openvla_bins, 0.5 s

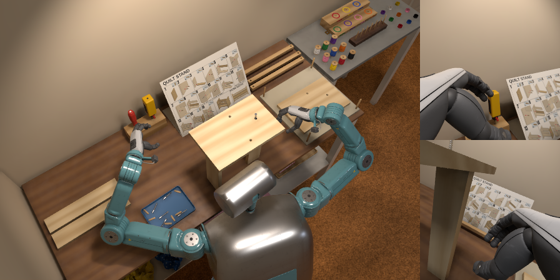R 309 -60 1592, -42 56 71, -63 -75 22, 38, tips 15 20 124, 21 73 125, 4 73 125. L -229 -16 1504, 46 -16 87, 48 87 -9, 65, tips 15 -7 124, 21 -86 125, 4 -88 125. Base. Camera 2397, -2 -51 -86

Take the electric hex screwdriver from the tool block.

128 128 128 128 128 128 102 128 128 128 128 128 128 128 128 128 110 51 138 174 126 38 169 128 133 128 128 125 128 128 128 128 128 128 128
